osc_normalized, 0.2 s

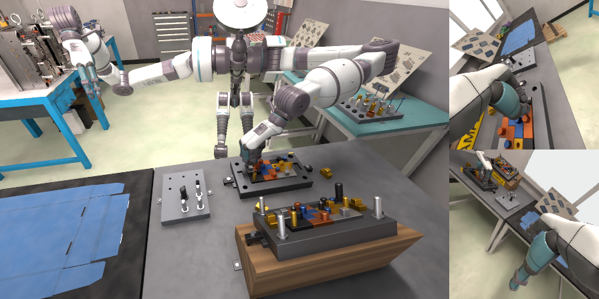R 480 -596 250, 1 0 -100, 90 44 0, 119, tips 21 -14 152, 30 130 154, 6 130 155. L 729 26 63, 0 -1 -100, -50 87 -1, 0, tips 21 -42 153, 24 -69 155, 9 -54 86. Base. Camera 1270 -65 573, -77 -1 -64, 0 100 -1

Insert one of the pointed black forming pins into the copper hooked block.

[0.000, 0.000, 0.000, 0.000, 0.000, 0.000, -1.00, 0.000, 0.000, 0.000, 0.000, 0.000, 0.000, 0.000, 0.000, 0.000, -0.001, -0.010, 0.000, -0.003, -0.004, 0.172, 1.00, 0.000, 0.000, 0.000, 0.000, 0.000, 0.000, 0.000, 0.000, 0.000, 0.000, 0.000, 0.000]
